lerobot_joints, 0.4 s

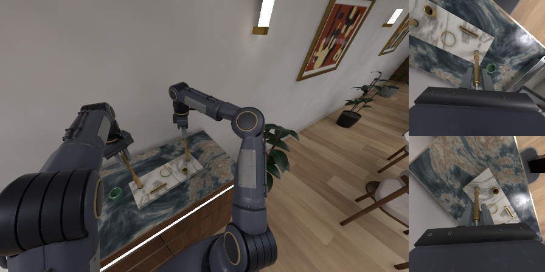R joints 16 40 43 60 -45 94 -45, 566 -247 238, 0 0 -100, -90 43 0, 20. L joints -51 50 -52 62 17 85 35, 535 42 238, 0 0 -100, -46 89 0, 20. Torso joints 583. Base. Camera 46 -46 687, 65 -40 -65, -53 -85 0
{"right_j1.pos": 16.5, "right_j2.pos": 39.9, "right_j3.pos": 42.5, "right_j4.pos": 60.5, "right_j5.pos": -44.7, "right_j6.pos": 94.4, "right_j7.pos": -45.2, "right_grip.pos": 19, "left_j1.pos": -50.9, "left_j2.pos": 50.2, "left_j3.pos": -52.1, "left_j4.pos": 62.3, "left_j5.pos": 17.4, "left_j6.pos": 85.4, "left_j7.pos": 35.4, "left_grip.pos": 18, "t1.pos": 583.4, "forward.pos": 0.0, "left.pos": 0.0, "turn_left.pos": 0.0}

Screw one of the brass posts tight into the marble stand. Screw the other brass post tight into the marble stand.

{"right_j1.pos": 19.3, "right_j2.pos": 42.2, "right_j3.pos": 49.9, "right_j4.pos": 60.3, "right_j5.pos": -49.8, "right_j6.pos": 97.1, "right_j7.pos": -95.9, "right_grip.pos": 19, "left_j1.pos": -54.7, "left_j2.pos": 54.7, "left_j3.pos": -63.7, "left_j4.pos": 62.6, "left_j5.pos": 26.9, "left_j6.pos": 87.3, "left_j7.pos": 82.3, "left_grip.pos": 18, "t1.pos": 584.1, "forward.pos": 0.0, "left.pos": 0.0, "turn_left.pos": 0.0}
